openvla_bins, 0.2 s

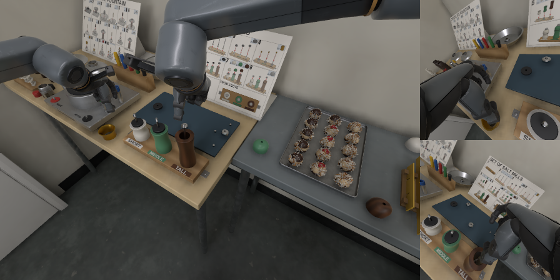R -62 -83 510, -20 60 78, 34 -70 63, 29, tips 17 15 108, 27 77 109, 6 44 74, -13 40 66. L -322 -121 662, 15 63 76, 32 70 -64, 27, tips 17 -16 109, 27 -76 109, 6 -44 74, -13 -40 66. Base. Head 0 49. Camera 1392, 0 -66 -75

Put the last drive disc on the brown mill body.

164 127 117 126 132 128 77 128 128 128 128 128 128 128 128 128 128 128 129 145 118 161 129 136 127 74 128 128 128 128 128 128 128 128 128 128 128 128 128 128 128 128 128
